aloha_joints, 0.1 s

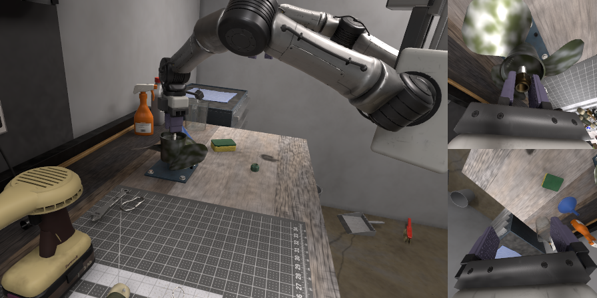R joints 116 -1 -102 49 -63 98 -131, 613 22 379, 0 0 -100, 0 100 0, 94. L joints -55 134 27 80 123 -62 92, 571 465 158, 0 1 -100, -99 16 0, 26. Torso joints 379. Camera -118 933 438, 64 -66 -38, -69 -72 9
[-0.960, 2.331, 0.463, 1.390, 2.148, -1.088, 1.611, 0.28, 2.017, -0.011, -1.779, 0.853, -1.099, 1.711, -2.292, 1.00, 0.379]

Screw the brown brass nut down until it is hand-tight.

[-0.993, 2.295, 0.543, 1.384, 2.094, -1.132, 1.149, 0.22, 2.017, -0.011, -1.779, 0.853, -1.099, 1.711, -2.292, 1.00, 0.379]
